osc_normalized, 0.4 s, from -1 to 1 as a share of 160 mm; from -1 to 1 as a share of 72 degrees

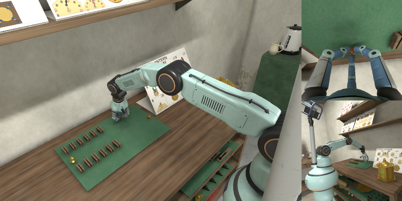R 739 56 854, 26 -8 -96, 70 70 13, 11, tips 0 -13 146, 12 7 146, -13 7 146. Base. Camera -62 533 1587, 61 -55 -57, -69 -72 -5

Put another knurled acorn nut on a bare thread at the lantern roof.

[-0.141, -0.277, 0.088, 0.003, 0.008, 0.059, 1.00, 0.000, 0.000, 0.000, 0.000, 0.000, 0.000, 0.000, 0.000, 0.000, 0.000, 0.000, 0.000]
